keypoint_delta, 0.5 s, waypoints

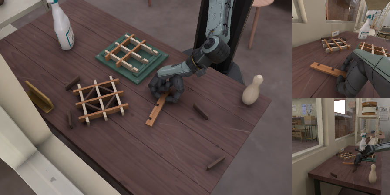R 44 772 561, -22 88 -42, -90 -2 44, 9, tips 23 36 129, 24 74 131, 8 54 77, -13 51 69. Base. Camera 777, -2 80 59, 100 2 0

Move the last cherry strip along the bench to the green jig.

R494501550468501516489501515t500504499i501495498m500500499r500501499 B500500500
